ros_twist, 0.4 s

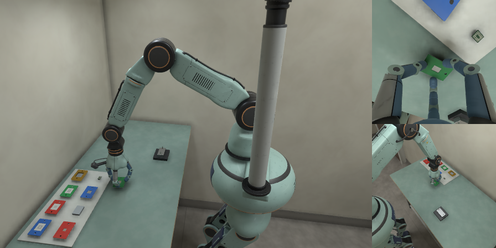R 471 152 29, -1 0 -100, 34 -94 0, 40, tips 0 -25 145, 27 13 146, -26 13 146. Base. Camera -17 833 739, 25 -85 -46, -95 -31 5

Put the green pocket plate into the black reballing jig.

twist: {linear: {x: -0.011, y: -0.033, z: 0.149}, angular: {x: 0.00, y: 0.00, z: -0.02}}
gripper: {position: 0.025}
thumb: {thumb_x: 0.000, thumb_y: 0.000, thumb_z: 0.000}
index: {index_x: 0.000, index_y: 0.000, index_z: 0.000}
middle: {middle_x: 0.000, middle_y: 0.000, middle_z: 0.000}
cmd_vel: {linear: {x: 0.000, y: 0.000}, angular: {z: 0.000}}
